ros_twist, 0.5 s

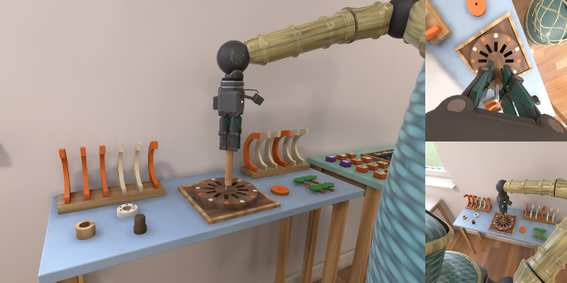R 649 -144 170, 0 -1 -100, -56 83 -1, 18. Camera 106 321 348, 78 -58 -24, -59 -81 3

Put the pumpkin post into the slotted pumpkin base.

twist: {linear: {x: 0.006, y: 0.008, z: -0.016}, angular: {x: 0.02, y: 0.00, z: 0.00}}
gripper: {position: 0.000}
